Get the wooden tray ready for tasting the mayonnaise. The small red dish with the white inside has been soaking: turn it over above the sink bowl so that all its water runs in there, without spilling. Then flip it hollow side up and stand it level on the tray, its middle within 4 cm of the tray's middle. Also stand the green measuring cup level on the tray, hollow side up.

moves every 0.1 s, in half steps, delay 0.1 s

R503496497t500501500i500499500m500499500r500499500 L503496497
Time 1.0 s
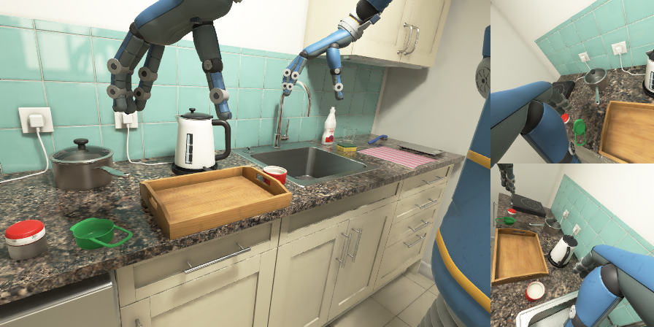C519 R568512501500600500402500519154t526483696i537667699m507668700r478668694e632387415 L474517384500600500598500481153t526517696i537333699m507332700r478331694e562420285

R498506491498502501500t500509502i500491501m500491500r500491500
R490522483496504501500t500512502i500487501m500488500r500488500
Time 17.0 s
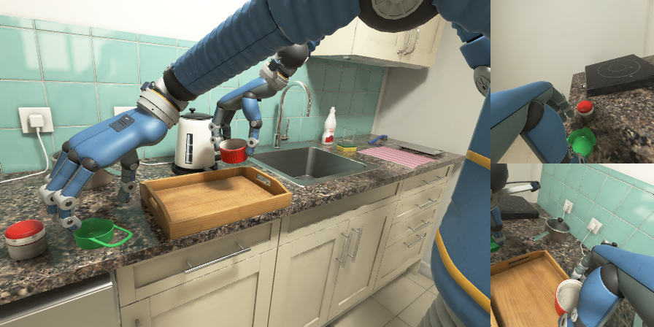C519 R499555448495599486413503548079t527522698i537627700m507626700r478619694e608405455 L431570379477597508559508580097t526486698i537363700m507363700r478362694e549471332

R422536430471492521500e446614616
R441530450479494517500e455604593
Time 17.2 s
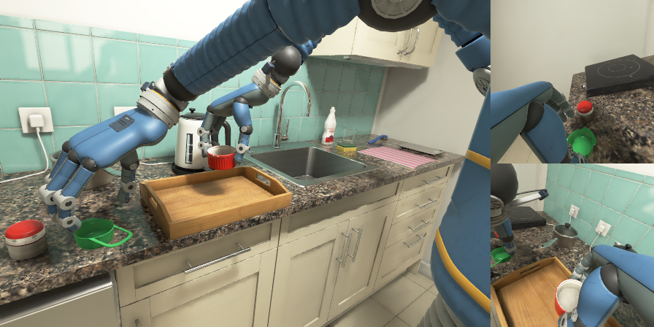C519 R492558441491597477411502545079t527522698i537627700m507626700r478619694e603412463 L431570379477597508559508580097t526486698i537363700m507363700r478362694e549471332

R464516471486498513500
R483506485
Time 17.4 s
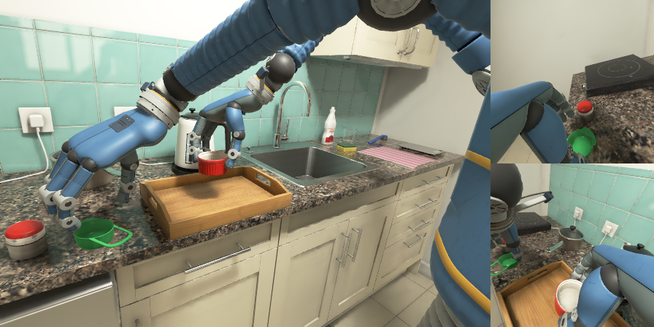C519 R486561436488595471410502544079t527522698i537627700m507626700r478619694e600419470 L431570379477597508559508580097t526486698i537363700m507363700r478362694e549471332

hold
hold
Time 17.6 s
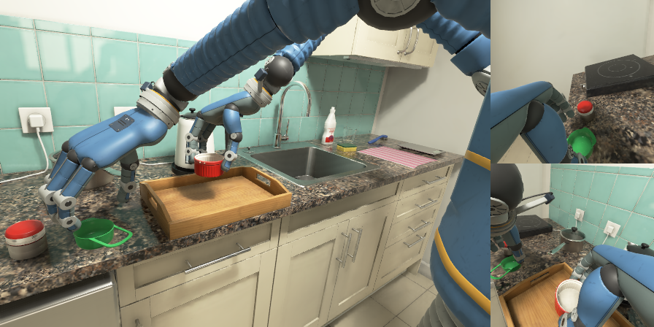C519 R485561435486594470410501544079t527522698i537627700m507626700r478619694e599422474 L431570379477597508559508580097t526486698i537363700m507363700r478362694e549471332

hold
hold
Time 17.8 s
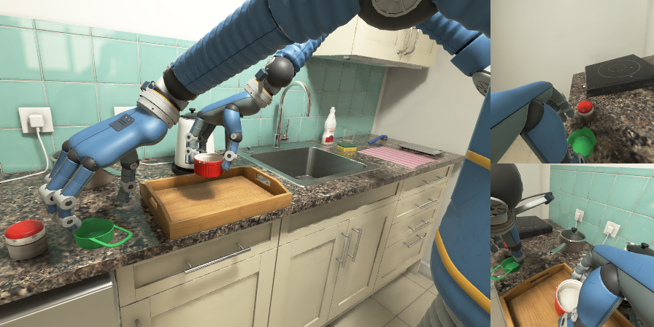C519 R485561435485594469410500544079t527522698i537627700m507626700r478619694e599423476 L432569379477597508559508580097t526486698i537363700m507363700r478362694e549471332

hold
R502516499 L499498496501494504500t500498500i500503500m500503500r500503500
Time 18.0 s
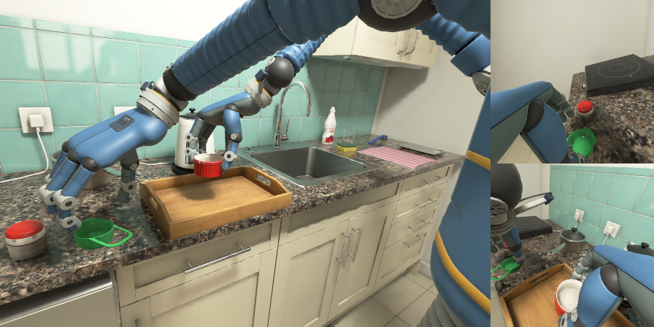C519 R485562435485594469410500544079t527522698i537627700m507626700r478619694e599424476 L431570379477597508559508580097t526486698i537363700m507363700r478362694e549471332

R504536499 L495504496502490509500t501495500m500502500
R504568499 L494532498503488511500t500498500m500503500
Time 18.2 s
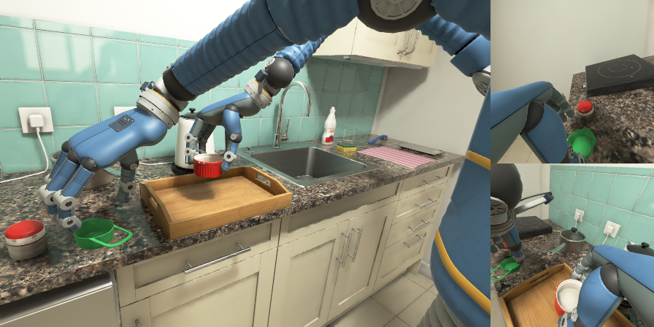C519 R485562435485594469410500544079t527522698i537627700m507626700r478619694e599424477 L431570379476597508558508581095t526485698i537365700m507365700r478364694e549471332

R502586499e455590527 L496562499502490509500t500494500i500503500m500502500r500501500
R502588499 L502580499t501486499i500508500m500505500
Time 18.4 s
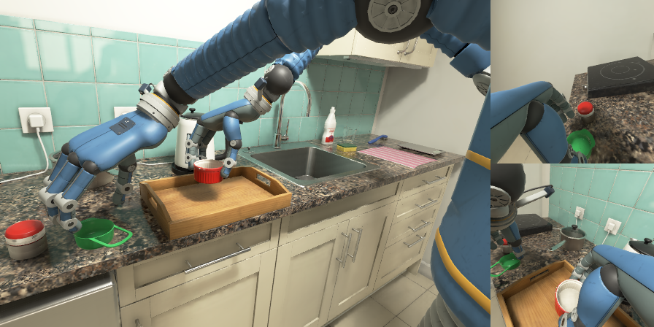C519 R485568435486594469410500544079t527522698i537627700m507626700r478619694e598428479 L430572379473596508555509583091t526483698i537366700m507366700r478365694e549474334

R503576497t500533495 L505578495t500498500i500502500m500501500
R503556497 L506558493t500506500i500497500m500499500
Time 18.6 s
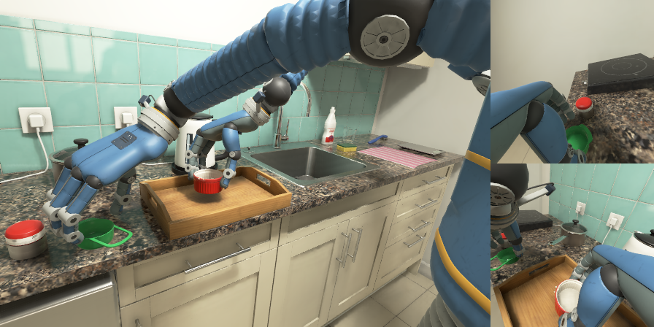C519 R485576435486594469410501544079t527522698i537627700m507626700r478619694e595435481 L429579380472596507553509584079t527475698i537371700m507369700r478365694e550481336

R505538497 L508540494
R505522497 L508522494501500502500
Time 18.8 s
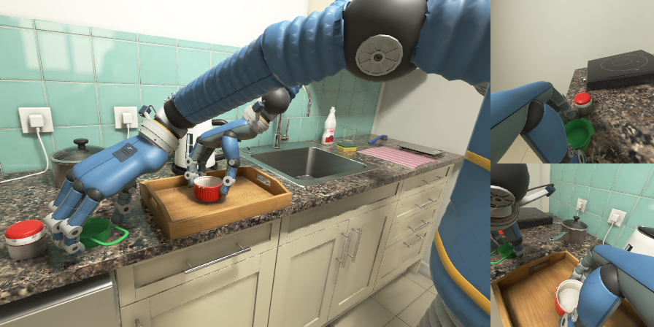C519 R485581435486594469410500544079t526522698i537627700m507626700r478619694e593440484 L429584380472596507553509584087t527481698i537368700m507367700r478365694e550485337

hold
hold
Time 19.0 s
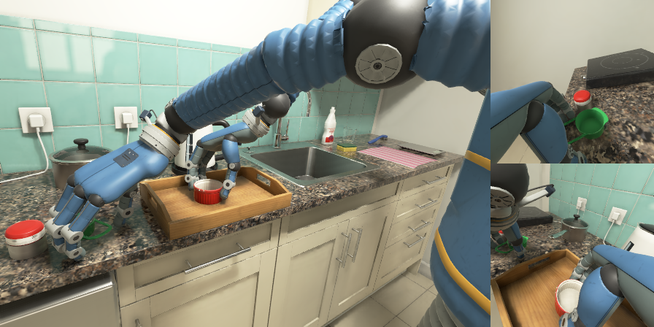C519 R485583435485594469410500544079t526522698i537627700m507626700r478619694e592443485 L429586380471596507553510584090t527483698i537367700m507367700r478365694e550487337

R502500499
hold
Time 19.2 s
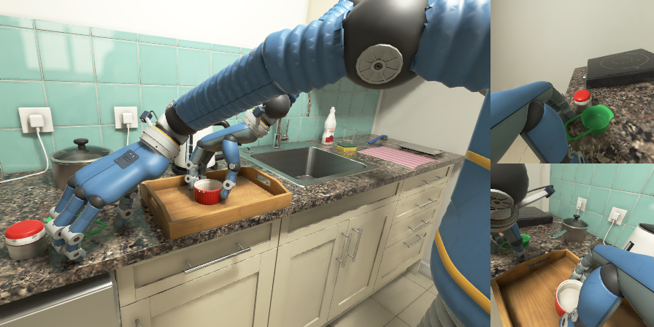C519 R485583435485594469410500544079t526522698i537627700m507626700r478619694e592444486 L429587379471595507553510584090t527483698i537367700m507367700r478365694e550487337

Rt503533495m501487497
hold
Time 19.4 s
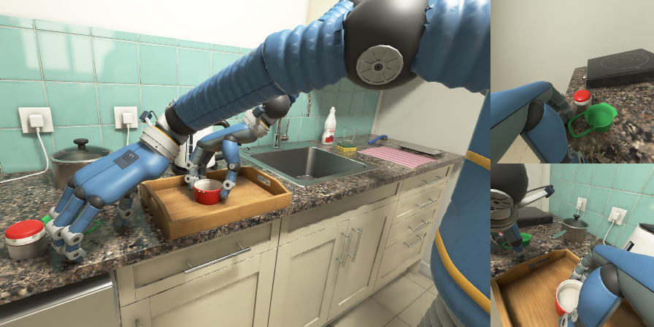C519 R485583435485594469410500544079t526522698i537627700m507626700r478619694e592444486 L429587379471595507553510584090t527483698i537367700m507367700r478365694e550487337

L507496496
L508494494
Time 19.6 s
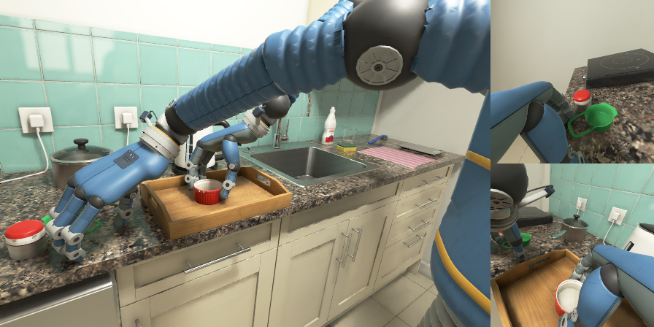C519 R485583435485594469410500544079t526522698i537626700m507626700r478619694e592444486 L429587379471595507553509584090t527483698i537367700m507367700r478365694e550488337

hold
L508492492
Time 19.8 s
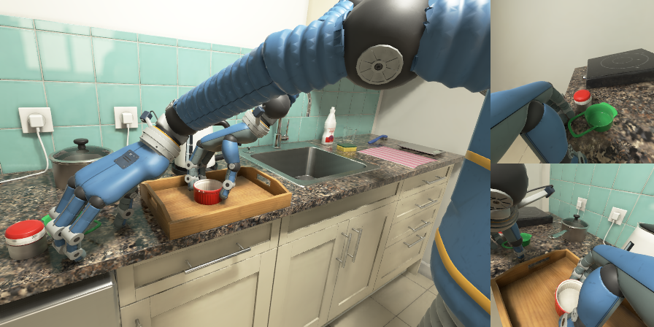C519 R485583435485594469410500544079t526522698i537626700m507626699r478619694e592444486 L430587379471595507553509584091t527483698i537367700m507367700r478365694e550487337

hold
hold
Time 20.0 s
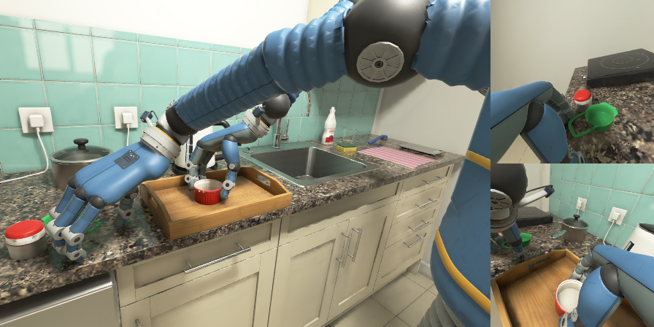C519 R485583435485594469410500544079t526522698i537626700m507626699r478619694e592444486 L430587379471595507553510584091t527483698i537367700m507367700r478365694e550487337

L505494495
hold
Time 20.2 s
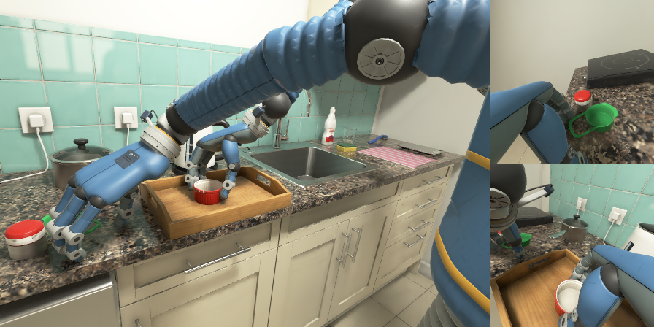C519 R485583435485594469410500544079t526522698i537626700m507626699r478619694e592444486 L430586379471595507553510584091t527483698i537367700m507367700r478365694e550486336

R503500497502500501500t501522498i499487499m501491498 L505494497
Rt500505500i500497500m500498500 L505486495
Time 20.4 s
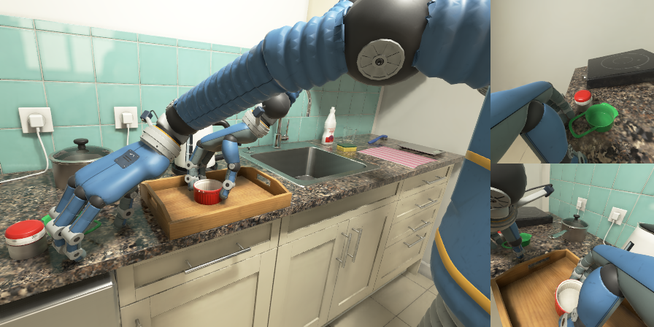C519 R485583435485594469410500544079t526522698i537626700m507626699r478619694e592444486 L430586379471595507553509584091t527483698i537367700m507367700r478365694e550486336

R503498497t500499500i500501500m500501500r500501500 L505476495
R503496497500500500500t500498500i500502500m500502500r500503500 L505466495
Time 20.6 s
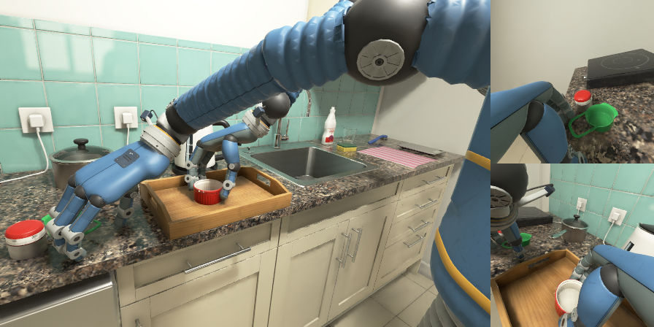C519 R485583435485594470410500544081t526520698i537627700m507626700r478619694e592444485 L430586379471595507553510584091t527483698i537367700m507367700r478365694e550486336

R503492497t500497500i500503500m500503500r500504500 L505456495
R505476497t500496500i500505500m500505500r500507500 L505446495500502500500
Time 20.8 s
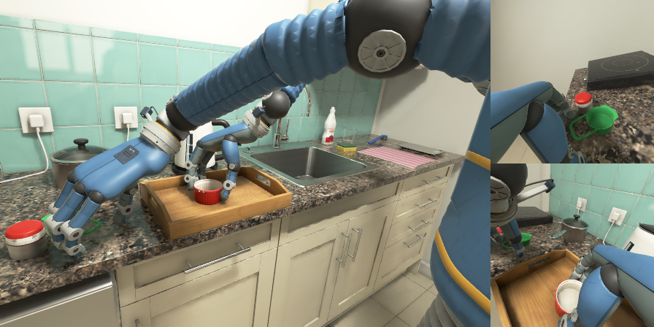C519 R485583435485594470410500544084t526519698i537629700m507628700r478621694e592444485 L430583379471595507553510584091t527483698i537367700m507367700r478365694e550484336

R506452500t500488500i500513500m500513500r500520500e503466476 L505432495498504501500
R511420505t500491500i500510500e516436467 L505422495498512501500
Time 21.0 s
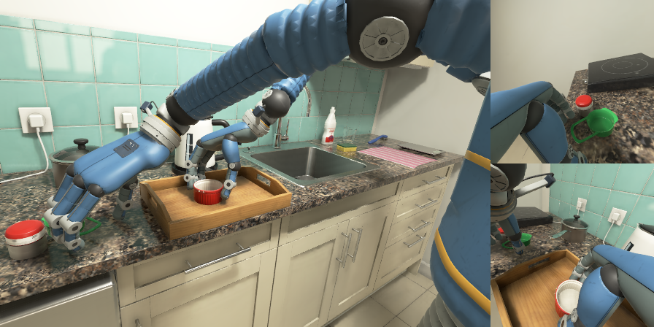C519 R485582435485594470410500544090t526516698i537632700m507631700r478626694e592443485 L430580379470595507553510584091t527483698i537367700m507367700r478365694e549481335

R519394514m500507500 L502416499495520503500
R536382527 L494418507495524505500
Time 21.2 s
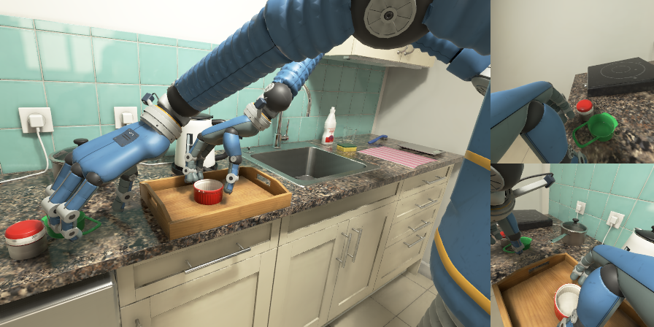C519 R485576436484594469410499544106t526509698i537640700m507640700r478641694e594439485 L430574379470595507556511582091t527483698i537367700m507367700r478365694e549476334

R553382540 L482428520495526505500
R575398559e577408499 L469448535495526505500
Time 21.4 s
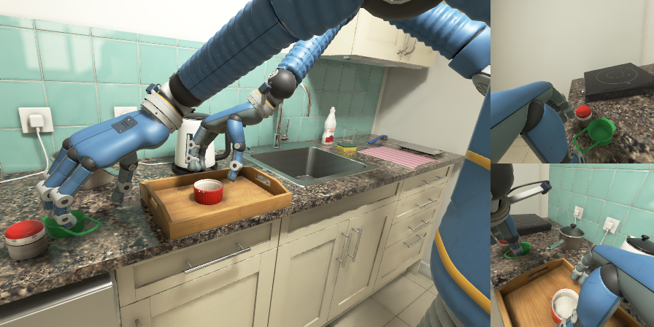C519 R488566438484594470410499544107t526508698i537641700m507641700r478642694e599431484 L429567380469595508561514578091t527483698i537367700m507367700r478365694e549468331

R589418573t500501500 L458470546495526505500
R603438585501500496500 L455494550495526505500
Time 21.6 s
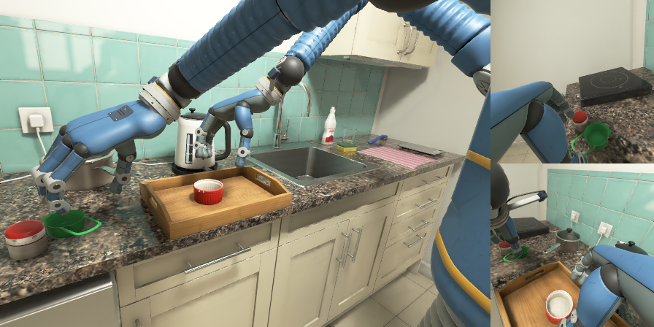C519 R493557443483594470410498544107t526508698i537641700m507641700r478642694e606423486 L426563383469595508567516573091t527483698i537366700m507367700r478365694e550467331

R608448589 L458512546496524507500
R612456590e597452532 L468526533496520507500
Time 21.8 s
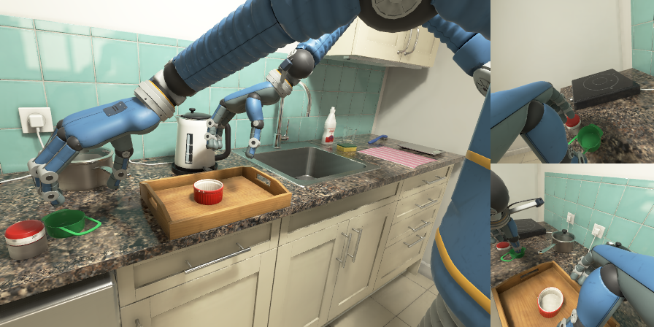C519 R501552450483594470410498544106t526509698i537641700m507641700r478642694e615418490 L422563387470595508572517568091t527483698i537366700m507367700r478365694e550471334

R614460588e599452526 L479532521497518510500
R616462589e599454516 L490532506500514508500
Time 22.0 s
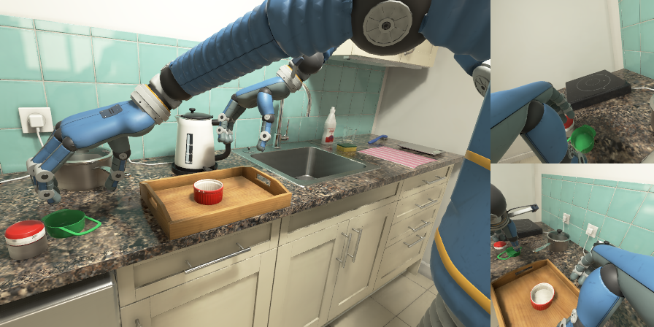C519 R509549457483594470410498544106t526509698i537641700m507641700r478642694e625415496 L419565391470595509575518563091t527483698i537366700m507367700r478365694e550477336

R616464589e597454509 L498526499500510508500
R612468588e594454498 L503516497
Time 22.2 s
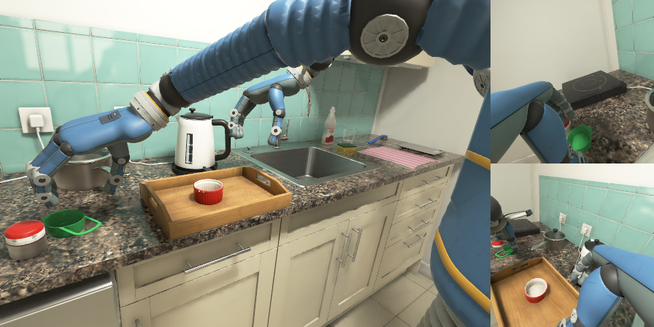C519 R518546464483594470410498544106t526509698i537641700m507641700r478642694e636413501 L418568392468594509577520560091t527483698i537366700m507367700r478365694e550480337

R605472584e581454485
R591476574 L507500496501502502500
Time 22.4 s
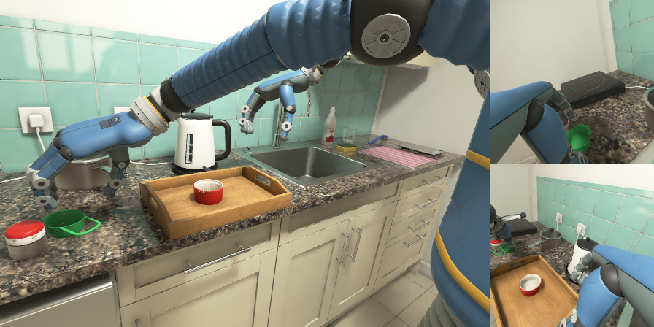C519 R527543471483594470410498544106t526509698i537641700m507641700r478642694e647411504 L417569392467594510578521559091t527483698i537366700m507367700r478365694e550481336

R571480557
R545488533
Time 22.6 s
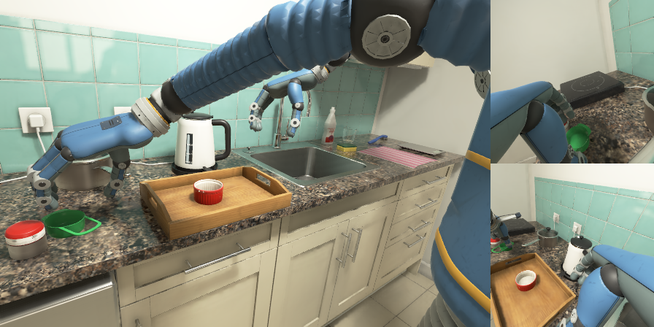C519 R534541477483594469410498544106t526509698i537641700m507641700r478642694e656409505 L418569392467594510578522558091t527483698i537366700m507367700r478365694e550481336

hold
R509498505 L504496495
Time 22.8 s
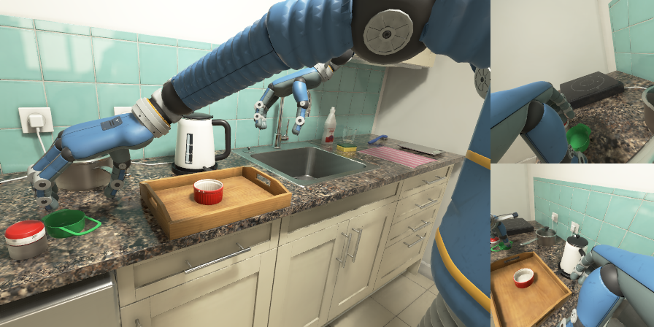C519 R538540480483594469410499544106t526509698i537641700m507641700r478642694e660407505 L418569392466594510578522558091t527483698i537366700m507367700r478365694e550480336

hold
hold
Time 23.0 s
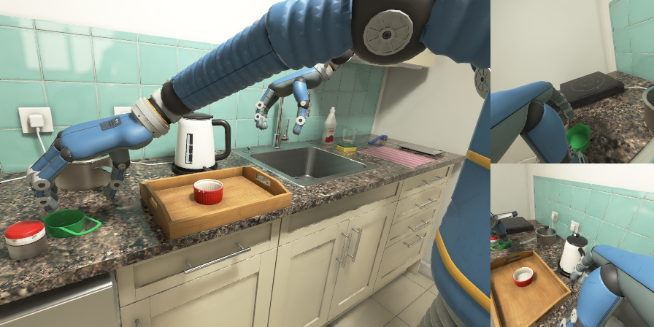C519 R538541480485594470410499544106t526509698i537641700m507641700r478642694e660406503 L417570392467594510578522558091t527483698i537366700m507367700r478365694e550480336

hold
hold
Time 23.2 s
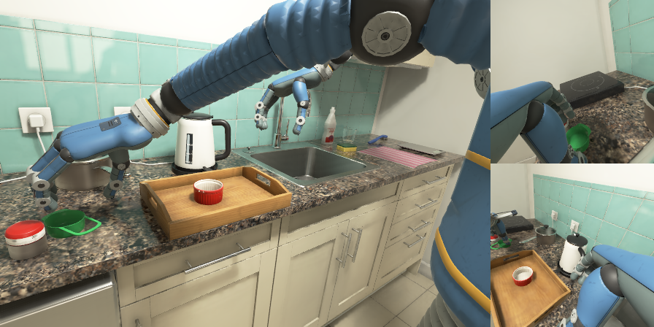C519 R538541481485594470410500544106t526509698i537641700m507641700r478642694e660405502 L417570392467594510578521558091t527483698i537366700m507367700r478365694e550480336

hold
R502496499
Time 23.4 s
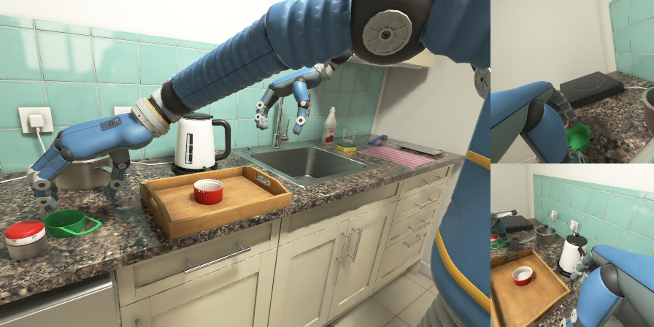C519 R538541481485594470410500544106t526509698i537641700m507641700r478642694e659404502 L418570392466594510578522558091t527483698i537366700m507367700r478365694e550480336

hold
hold
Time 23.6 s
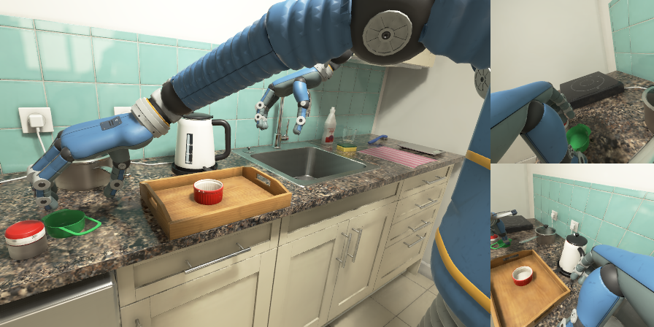C519 R538541481485594470410500544106t526509698i537641700m507641700r478642694e659404501 L418570392467594510578522558091t527483698i537366700m507367700r478365694e550480336

R503496497
hold
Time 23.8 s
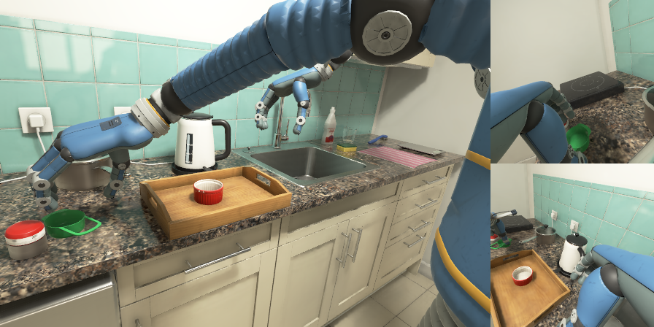C519 R538541481485594470410500544106t526509698i537641700m507641700r478642694e659404501 L417570392467594510578522558091t527483698i537366700m507367700r478365694e550480336

hold
hold
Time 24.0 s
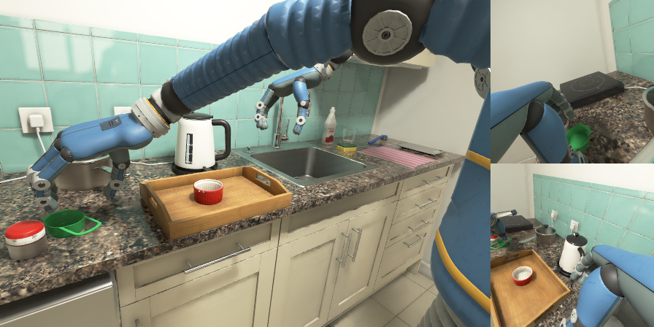C519 R538541481485594470410500544106t526509698i537641700m507641700r478642694e659404501 L417570392467594510578522558091t527483698i537366700m507367700r478365694e550480336

Lt500506500i501493501m500497500r500505499
Lt500517501i502487502m501487501r500533489
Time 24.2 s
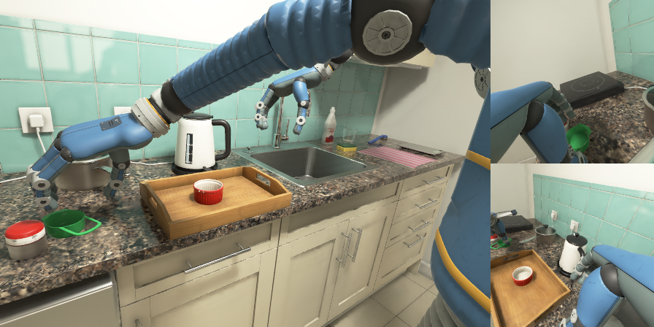C519 R538541481485594470410500544106t526509698i537641700m507641700r478642694e659404501 L417570392467594510578522558091t527483698i537366700m507367700r478366694e550480336

Lt500521501i504475500m502475501r501559462
Lt501522499i504476498m503472500r503559427
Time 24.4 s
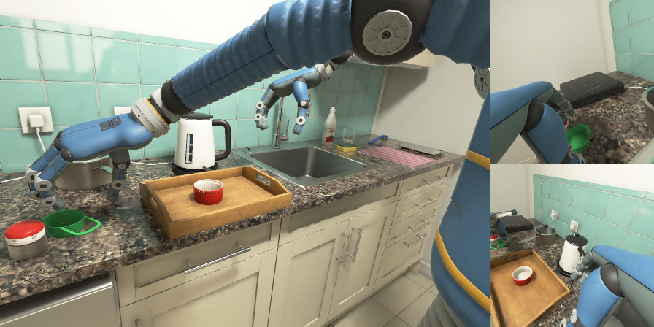C519 R538541481485594470410500544106t526509698i537641700m507641700r478642694e659404501 L417570392467594510578522558113t527496699i538355702m508358700r477390686e550480336

Lt500518497i502487498m503480499r506532430
Li501493498
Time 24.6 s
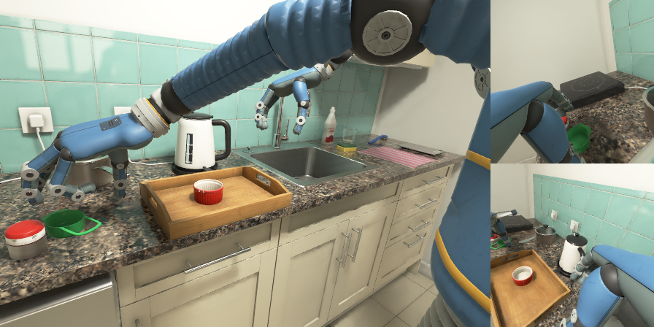C519 R538541481485594470410500544106t526509698i537641700m507641700r478642694e659404501 L417570392467594510578522559146t527510698i541337700m510338701r482434633e550480336

hold
Lr500500496
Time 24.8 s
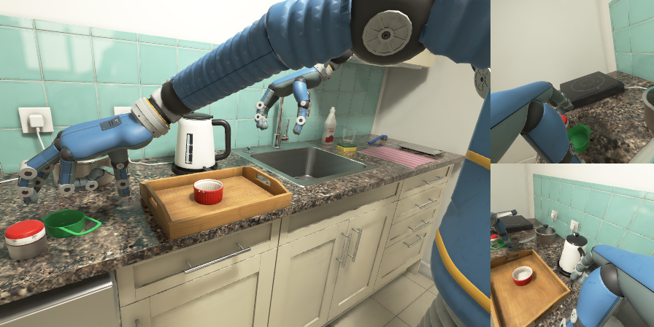C519 R538541481485594470410500544106t526509698i537641700m507641700r478642694e659404501 L417570392467594510578522558153t527517697i541335699m511333700r482436609e550480336

Lt500495502i500509501m500505500
L505494495t500489502i500515501m500511500
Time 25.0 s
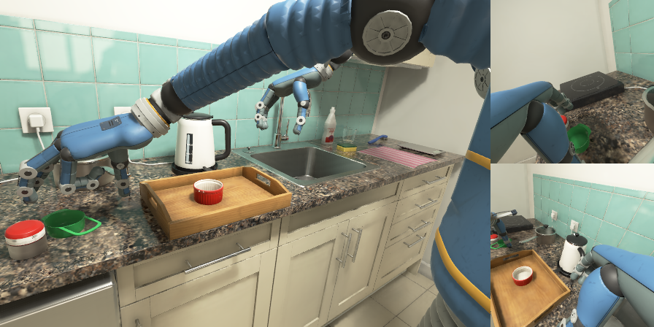C519 R538541481485594470410500544106t526509698i537641700m507641700r478642694e659404501 L417570392467594510578522558153t526517696i542334699m511333700r482436607e550480336

Lt500490501i500513500m500511499
Lt500488500i500511500m500511500
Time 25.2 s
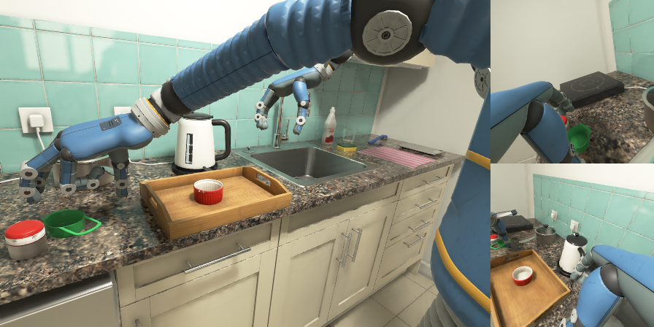C519 R538541481485594470410500544106t526509698i537641700m507641700r478642694e659404501 L417570392467594510578522558139t527509698i541346700m511341700r482436607e550480336

L505496495t500490500i500512500m500512500
L505496495t500489500i500512500m500512500
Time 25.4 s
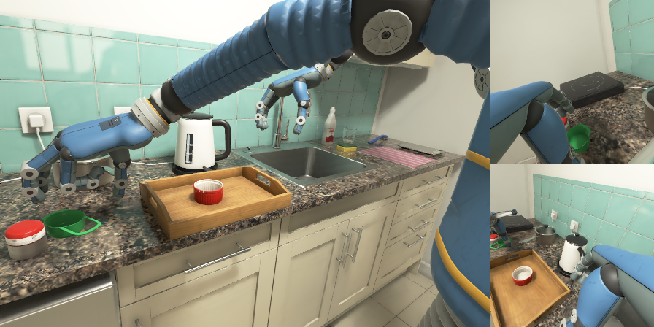C519 R538541481485594470410500544106t526509698i537641700m507641700r478642694e659404501 L417569392467594510578522558126t527502698i541352700m511347699r482436606e550480336

Lt500488500i500511500m500512500
Lt500489500i500512500m500512500
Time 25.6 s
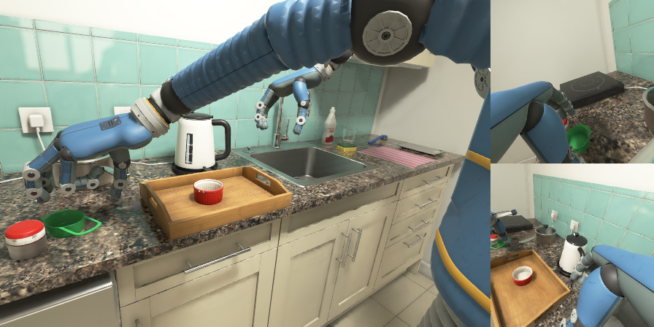C519 R538541481485594470410500544106t526509698i537641700m507641700r478642694e659404501 L417570392467594510578522558111t527495698i541361700m511356699r482436606e550480336

Lt500490500i500512500m500512500
Lt500490500i500512500m500512500
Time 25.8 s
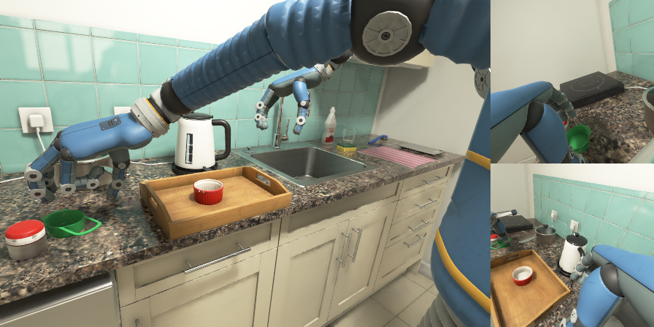C519 R538541481485594470410500544106t526509698i537641700m507641700r478642694e659404501 L417569392467594510578522558096t527488698i541369700m511364700r482436606e550480336

Lt500490500i500512500m500512500
Lt500490500i500512500m500512500
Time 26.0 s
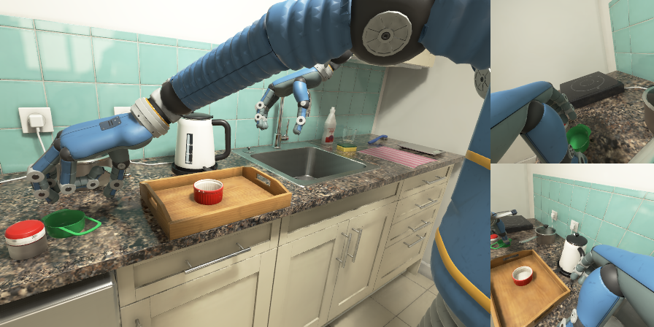C519 R538541481485594470410500544106t526509698i537641700m507641700r478642694e659404501 L417570392467594510578522558082t527482698i541376700m511371700r482436606e550480336

Lt500490500i500512500m500512500
Lt500490500i500512500m500512500
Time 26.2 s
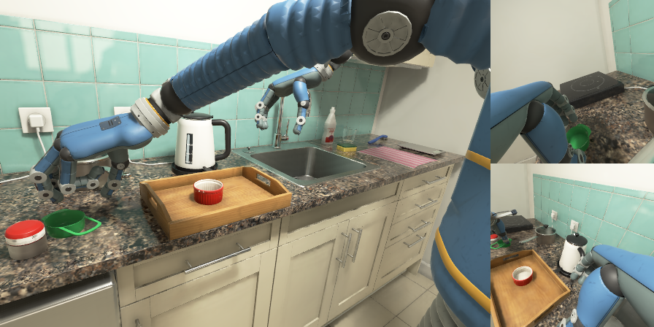C519 R538541481485594470410500544106t526509698i537641700m507641700r478642694e659404501 L417569392467594510578522558067t527475698i541385700m511380700r482436606e550480336

Lt500490500i500506500m500512500
Lt500489500i500506500m500511500
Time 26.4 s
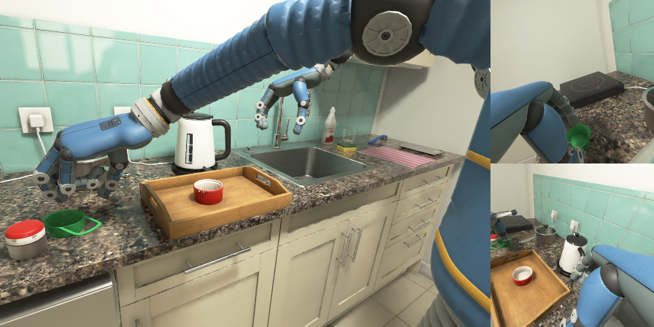C519 R538541481485594470410500544106t526509698i537641700m507641700r478642694e659404501 L417569392467594510578522558053t527469698i541392700m511387700r482436606e550480336

Lt500489500m500505500
Lt500499500i500501500m500501500
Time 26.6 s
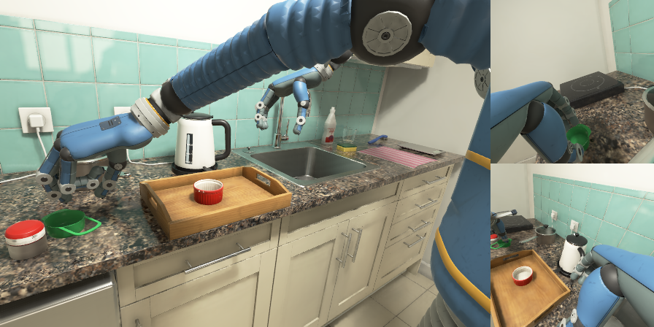C519 R538541481485594470410500544106t526509698i537641700m507641700r478642694e659404501 L417569392467594510578522558042t527462698i541395700m511395700r482436606e550480336

Lt500492498i500506499m500506499r500499498
Lt499495500i500501500m500502500r499500500
